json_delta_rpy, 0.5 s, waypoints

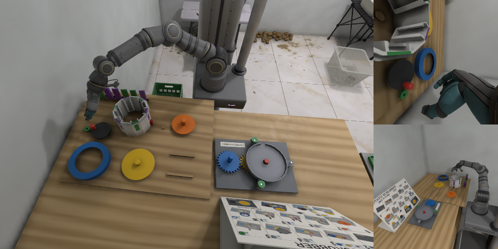R 410 -540 977, 8 -65 -76, 98 19 -6, 28, tips 12 11 104, 13 68 105, 5 36 62. Base. Camera 830 -87 1621, -53 -4 -85, -8 100 0

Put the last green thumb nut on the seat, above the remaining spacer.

{"arm": {"position": {"x": 17.7, "y": -49.8, "z": -87.1}, "rotation": {"roll": -2.4, "pitch": -4.3, "yaw": -1.7}, "thumb": {"thumb_x": -0.4, "thumb_y": 0.1, "thumb_z": 0.0}, "index": {"index_x": -0.1, "index_y": 0.5, "index_z": -0.1}, "middle": {"middle_x": 0.0, "middle_y": 0.3, "middle_z": 0.4}}}
